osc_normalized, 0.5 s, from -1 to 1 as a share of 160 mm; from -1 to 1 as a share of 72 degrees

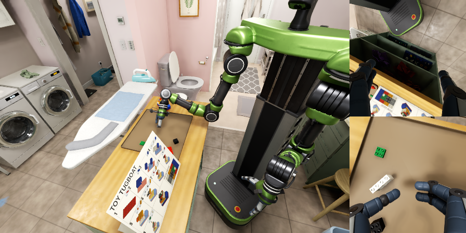R 481 -479 85, 33 -15 -93, -46 -89 -2, 27, tips 0 -23 129, 12 21 131, -12 22 131. L 360 211 105, 4 -40 -92, 56 77 -31, 126, tips 0 75 145, 12 -74 147, -12 -74 147. Base. Camera 787 325 880, -37 -66 -65, -84 54 -6

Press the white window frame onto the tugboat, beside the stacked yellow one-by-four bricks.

[0.203, 0.265, -0.081, 0.158, 0.135, -0.487, 0.57, 0.000, 0.000, 0.000, 0.000, 0.000, 0.000, 0.000, 0.000, 0.000, 0.000, -0.002, 0.000, 0.000, 0.000, 0.000, -1.00, 0.000, 0.000, 0.000, 0.000, 0.000, 0.000, 0.000, 0.000, 0.000, 0.000, 0.000, 0.000]
